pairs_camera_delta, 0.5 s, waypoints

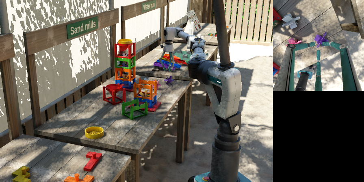R 246 -168 2748, -1 94 33, 99 -3 12, 28, tips 0 -21 199, 17 10 199, -17 10 199. Base. Camera 903, 0 -94 -34

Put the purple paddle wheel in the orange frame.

position x=+4 y=+12 z=+12 rotation rx=+0.6 ry=-0.8 rz=-0.4 grip=+3 thumb thumb_x=+0 thumb_y=+0 thumb_z=+0 index index_x=+1 index_y=+1 index_z=+0 middle middle_x=-2 middle_y=+1 middle_z=+0 | base forward=+0 left=+0 turn_left=+0.0
